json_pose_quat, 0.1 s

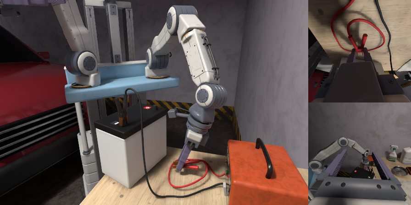R 552 -252 519, 47 88 -7, 85 -47 -24, 80. L 724 33 37, -21 -24 -95, 76 -65 0, 24. Camera 1124 -248 411, -85 41 -32, 44 90 -3
{"right": {"position": [0.552, -0.252, 0.519], "rotation": [0.419, -0.667, -0.301, -0.538], "gripper": 0.080}, "left": {"position": [0.724, 0.033, 0.037], "rotation": [0.067, 0.896, 0.414, -0.148], "gripper": 0.024}}

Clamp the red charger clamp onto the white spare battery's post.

{"right": {"position": [0.551, -0.252, 0.519]}, "left": {"position": [0.722, 0.033, 0.098], "rotation": [0.014, 0.919, 0.392, -0.042], "gripper": 0.000}}
